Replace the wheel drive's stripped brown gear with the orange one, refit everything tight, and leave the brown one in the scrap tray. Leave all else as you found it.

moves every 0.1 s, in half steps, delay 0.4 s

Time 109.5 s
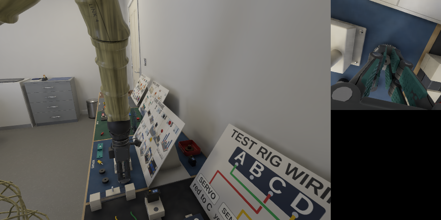C520 R460619387500600500531500405010e464454334

R477436566e479468519
R472456577e486480544
R469476585500500500504e492492562
R471490585
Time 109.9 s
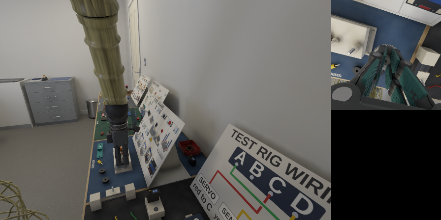C520 R458603391500600500531500405010e459445326

R477510564
R486528540
R496536516502500501500
R500530504
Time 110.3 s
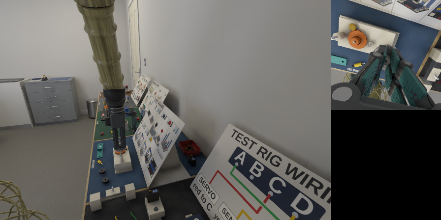C520 R452594408500600499531499405010e455440334

R498516499e507512503
Re505506498
hold
hold
